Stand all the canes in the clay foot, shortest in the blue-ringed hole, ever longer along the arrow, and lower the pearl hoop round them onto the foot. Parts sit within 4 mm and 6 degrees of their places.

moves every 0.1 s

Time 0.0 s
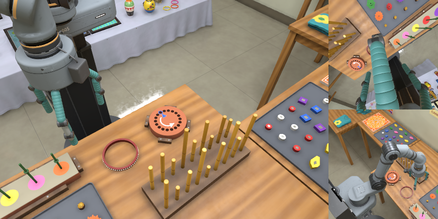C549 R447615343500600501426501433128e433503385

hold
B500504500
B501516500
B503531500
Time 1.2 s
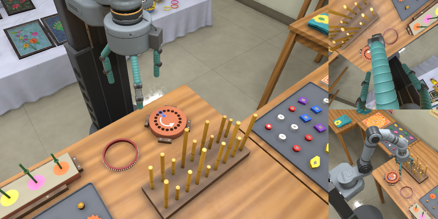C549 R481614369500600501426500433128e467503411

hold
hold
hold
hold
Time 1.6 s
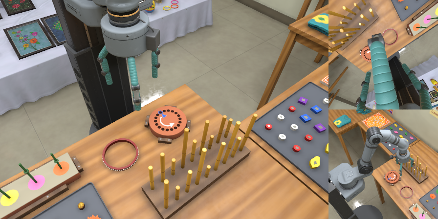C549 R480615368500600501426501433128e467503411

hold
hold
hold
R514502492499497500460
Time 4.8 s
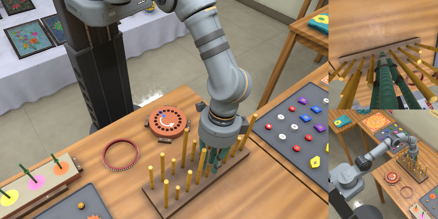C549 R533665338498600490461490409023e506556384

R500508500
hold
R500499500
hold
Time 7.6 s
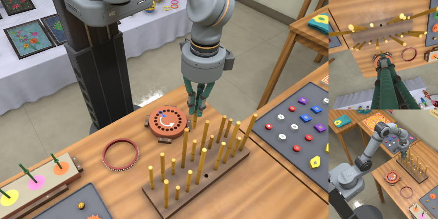C549 R521633366500600497461497408011e496518401

R473521542503500500500
R471524541
R471525540
R472526541
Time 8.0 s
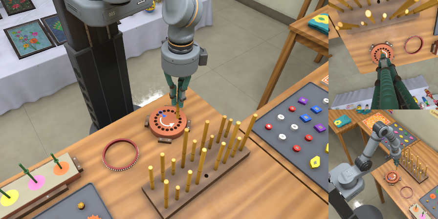C549 R509643384500600499461499408011e494515403

R472526541
R472527541501500500500
R478522533
R485516520e507513494
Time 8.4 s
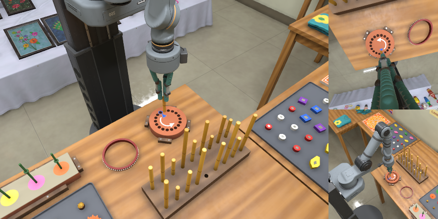C549 R498653399500600499460500408011e497520400

R492511512e502511501
R493510510501500500500
R494509509e498509505
R497506506
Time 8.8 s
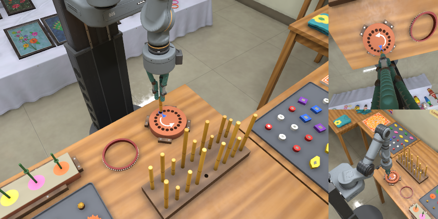C549 R495658403499600500460499408011e498524401

hold
hold
hold
R501502499
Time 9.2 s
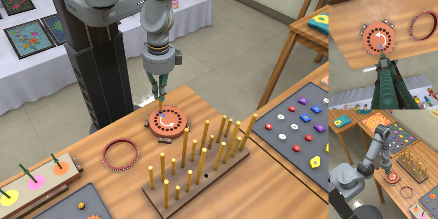C549 R495658403500600500460500408011e498525401

R500505498
R500508498e500507499
R500509500e500509501
R500509502
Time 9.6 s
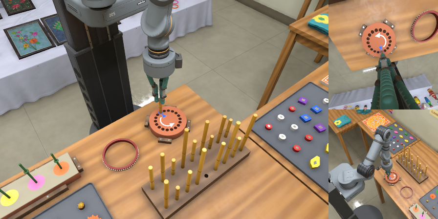C549 R495661403500600500460500408011e498528401

R501509504
R502509504
R501509504e504509503
R501505503e500505504
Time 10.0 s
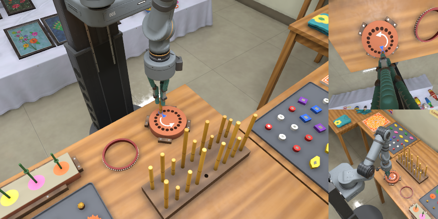C549 R495665405499600500461499408011e501532401

hold
R500501500
hold
R500501500500500500513
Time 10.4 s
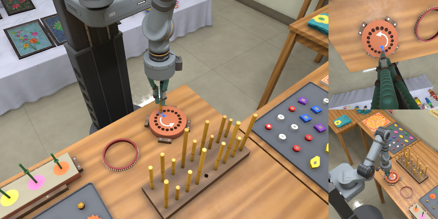C549 R495665405500600500461500408011e501532402

hold
hold
hold
R500498499
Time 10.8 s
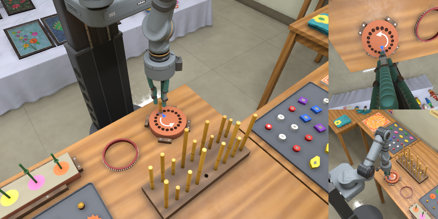C549 R495665405500600500461500408024e501533402

R503489497
R508480493e485479506
R519483482e486485503
R530491471e493496495
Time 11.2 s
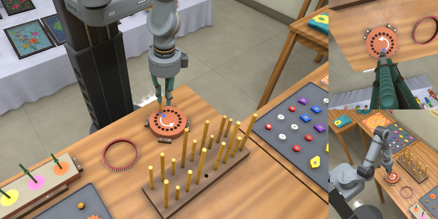C549 R501659399500600500461500408024e496526403

R537497464e500504491
R540499461e507509489
R540499461
R540498462
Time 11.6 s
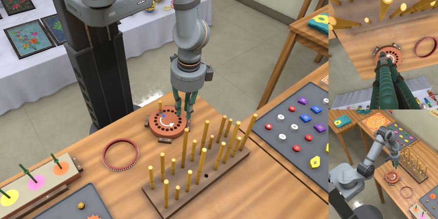C549 R518658383499600501461500408024e498530399

R541498461
R539499462
R536501465
R531504471
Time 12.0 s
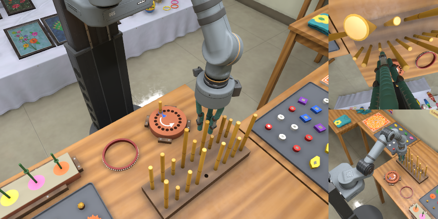C549 R534658368499600501461501408024e505539394

R520512482
R509518491
R502513497
R501505499
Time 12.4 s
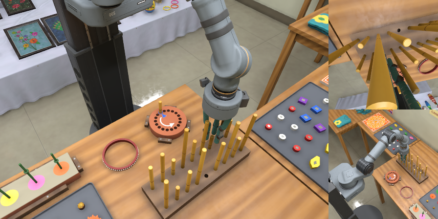C549 R538664364500600500461500408024e508547391

hold
hold
R500499500
R499499500
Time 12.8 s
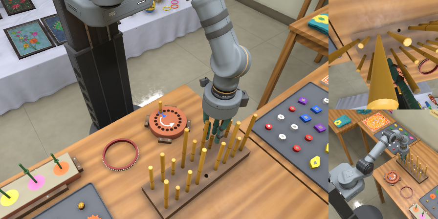C549 R538664364500600500461500408024e508547391

hold
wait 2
R500500500500500500484
hold
hold
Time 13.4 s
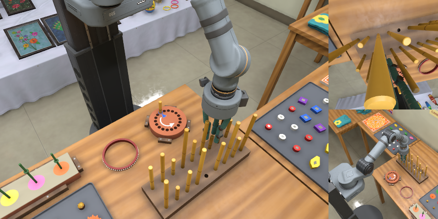C549 R538664364500600500461500408020e508547391

hold
hold
hold
R500500500500500500496
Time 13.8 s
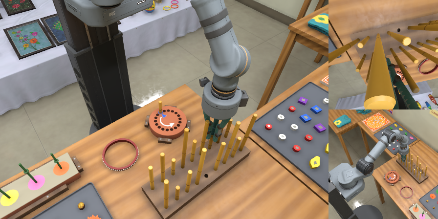C549 R538664364500600500461500408011e508547391

hold
R500493500
R500481500
R498473502
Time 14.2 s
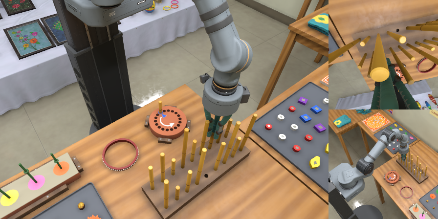C549 R538658364500600500461500408010e507544392

R495472504
R488479510
R477489519
R467498527
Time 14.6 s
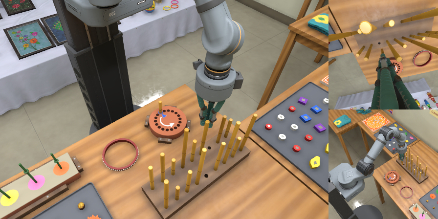C549 R531651370500600499461500408010e502533395

R462501531
R461502532
R461503532
R461503532
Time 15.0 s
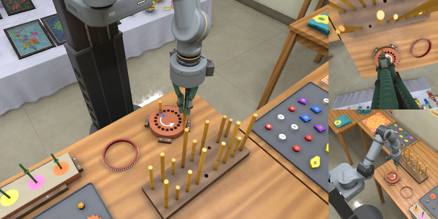C549 R514652384501600499461499408010e495525399

R461502532
R461502532
R461502532
R467505528
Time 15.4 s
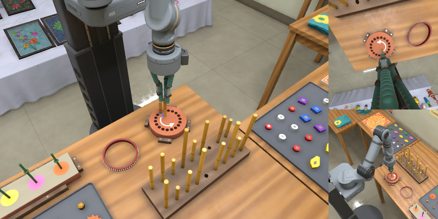C549 R497653397501600499461500408010e490520403

R476510520
R486510512
R495505504
Re479504511
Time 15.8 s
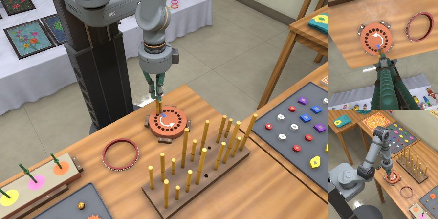C549 R492656401500600500461500408010e491523403

R500500500
Re478503512
hold
hold
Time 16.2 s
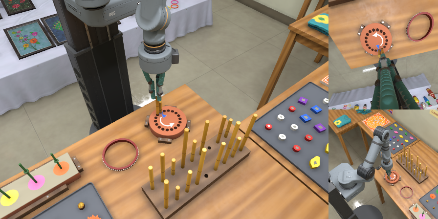C549 R492656401500600500461500408010e491523403

R500502499
R500505499
R500508500e501507498
R500510500e500510499
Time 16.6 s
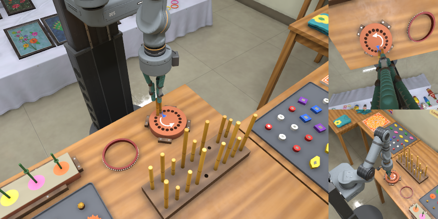C549 R492658401500600500461500408010e491525402

R500513501e501513498
R500515501e502515497
R500511500e501510497
R500504500
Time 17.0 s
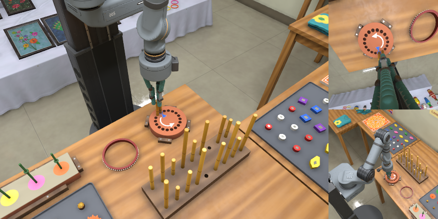C549 R492663401500600500460500408010e492530402

hold
hold
hold
R500500500501500500513
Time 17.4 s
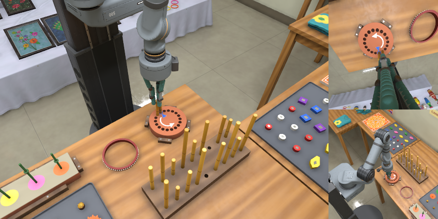C549 R492663402500600500461500408010e492530402

hold
hold
hold
hold
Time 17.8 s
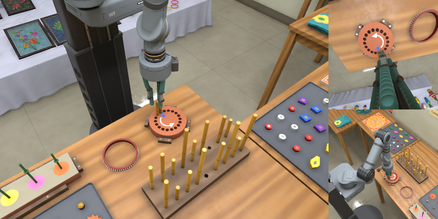C549 R492663401500600500460500408024e492530401

hold
R501494499
R501481496
R502474486
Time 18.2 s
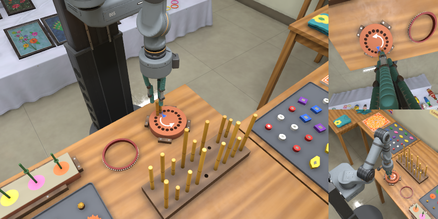C549 R493658400500600500461500408024e490526402

R505477471e476482495
R507480457e476489488
R509482451500500500500e480494486
R509482450
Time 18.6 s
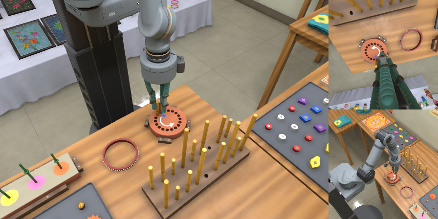C549 R496649382500600501461501408024e480521398

R510482450
R510482450
R509483450
R509483450
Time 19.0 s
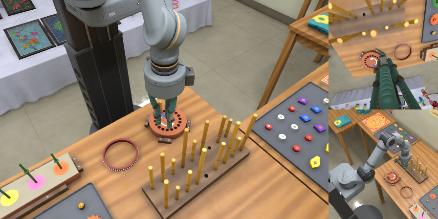C549 R500641361500600501461501408024e477522392

R510482450498500500500
R510484450
R510487450
R510494452498500499500
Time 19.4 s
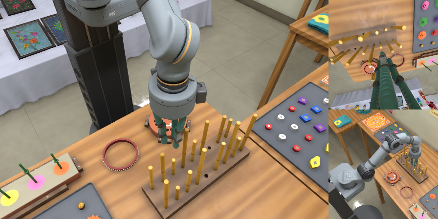C549 R505635339500600500461500408024e478529384

R509502457
R507514464
R506529471
R506541477
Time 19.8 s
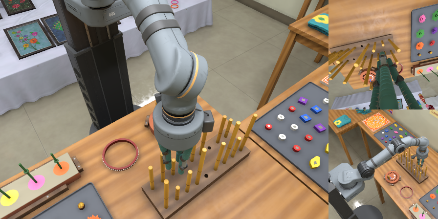C549 R507643325501600500461500408024e481545375

R505548480
R504545485498500499500
R503535491
R502521496
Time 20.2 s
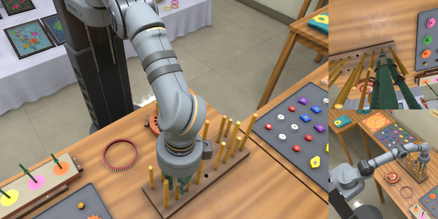C549 R508660320501600499461500408024e484564371

R501509499
R500502499
hold
hold
R500500500500500500484
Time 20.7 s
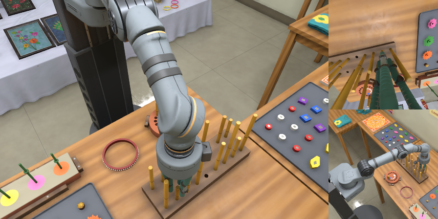C549 R508662320502600498461499408024e484565371

hold
hold
hold
hold
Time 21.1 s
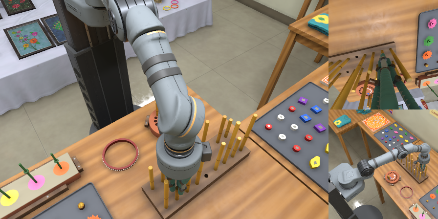C549 R508661320502600498461499408011e484565371

hold
hold
R500500500500500500496
R500493500500500500504
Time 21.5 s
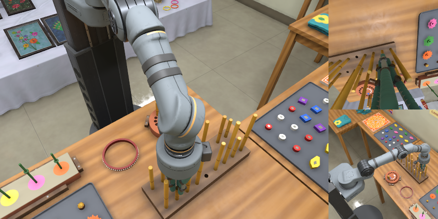C549 R508661320502600498461499408010e484565371

R500479500
R500463500
R499452501
R493451502
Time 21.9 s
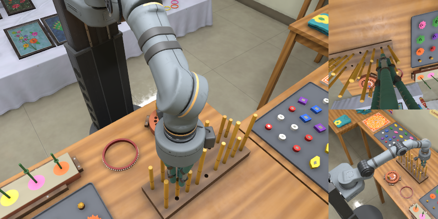C549 R508645320502600498461499408010e483555372

R483457503
R471469503
R460485503501499501500
R452499504
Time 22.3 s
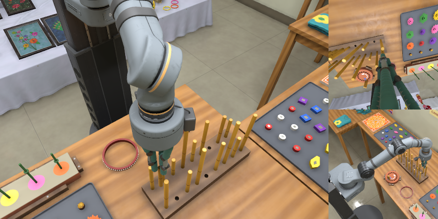C549 R494634321501600498462499408010e475541374

R448506505501499501500
R449508506501499501500
R453509507
R468509515501499500500e476489504
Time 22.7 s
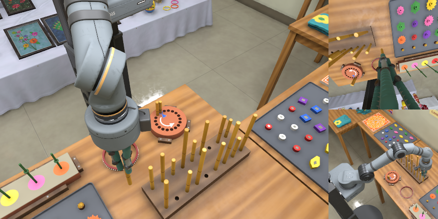C549 R474638324501600499463499407010e461534374

R489509528e489485510
R505508541501499501500e502481516
R513508550501499501500
R515509553501498501500
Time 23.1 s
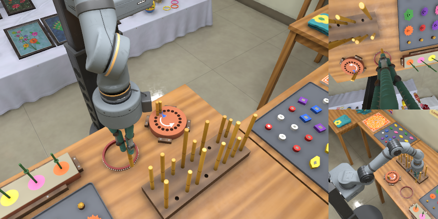C549 R476641342500600499464499407010e460526380

R514511554
R515510554502499500500
R516510554
R516510554501499500500
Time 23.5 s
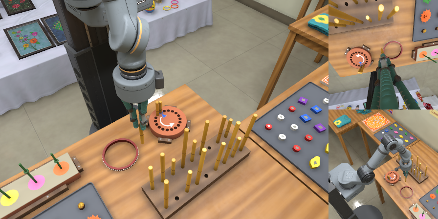C549 R482646365500600499466499406010e467520389

R515510554501498500500
R515510553
R515510554501499500500
R514511548501499500500
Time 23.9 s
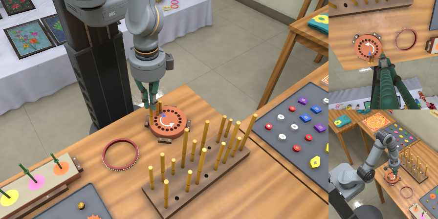C549 R489650388500600499468499405010e478518397

R512513540
R507512526501500500500
R502506511
R500501502
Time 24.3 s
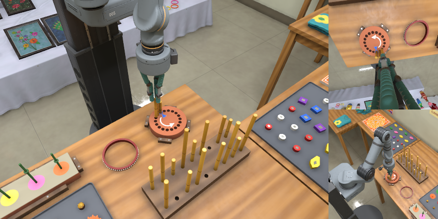C549 R491653397500600500469500405010e486521401

hold
hold
Re489501505
hold
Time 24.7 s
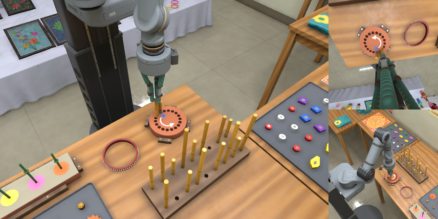C549 R492654397500600500469500405010e485521402

hold
R499502500
R499505500
R498507500
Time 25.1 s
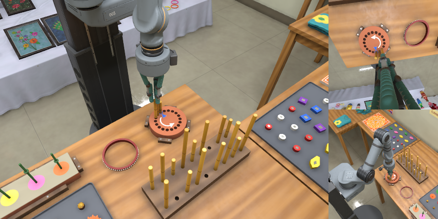C549 R491655397500600500468500405010e484522402

R498510500
R500514502
R500516503
R500510503
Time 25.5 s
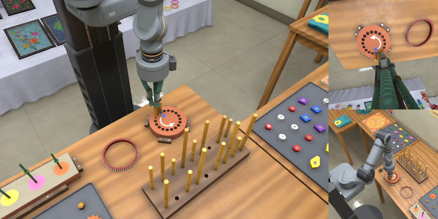C549 R490661398500600500469500405010e487527400

hold
hold
hold
R500500500500500500513
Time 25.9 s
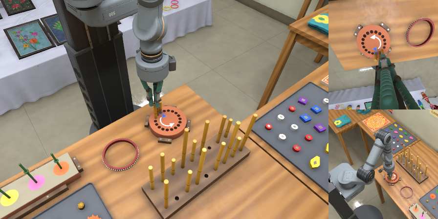C549 R490661398500600500468500405010e488528400

hold
hold
hold
R500499499
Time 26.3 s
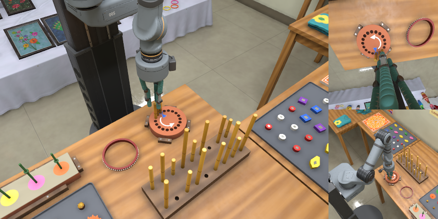C549 R490661398500600500469500405024e488528400

R500489497
R501480494
R505482482500501500500
R509490468
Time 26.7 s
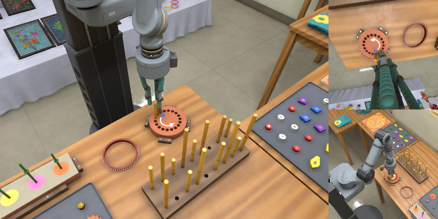C549 R492654393500600500468500405024e484522400

R511496457500502501500
R512498452
R513498450500502500500
R514498450500502500500
